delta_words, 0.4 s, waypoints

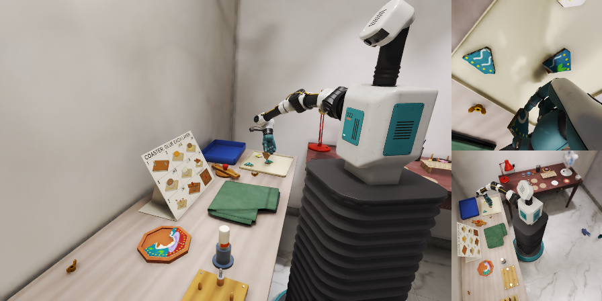R 259 500 1345, -15 28 -95, 27 93 24, 26, tips 13 18 124, 15 74 125, 6 44 64, -10 42 58, -21 41 52. Base. Camera 588, 1 34 94, 100 -4 0

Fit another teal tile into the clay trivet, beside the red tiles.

R left 7 up 4 near 34 tipnear 1 ccw 26 tipleft 7 close 15t500507499i501493499m500500500r500500500l500500500 B500500500
